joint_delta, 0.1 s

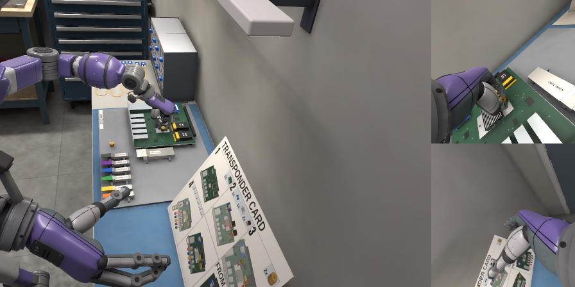R joints 38 75 41 139 -114 95 -42, 421 -356 414, 86 43 -26, 35 -89 -30, 96, tips 15 -12 123, 21 106 124, 4 106 125, -13 107 122. L joints 86 68 -65 91 72 -52 13, 568 366 55, -1 1 -100, -98 18 1, 0, tips 11 -36 123, 17 -58 124, 6 -44 68, -10 -40 60. Torso joints 439. Base. Camera 397 -669 815, 28 74 -61, 96 -26 11

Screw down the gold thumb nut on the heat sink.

R499500499500499500500500 L506477517397714480131500t510480492i503520492m500500497r500499497 B500500500
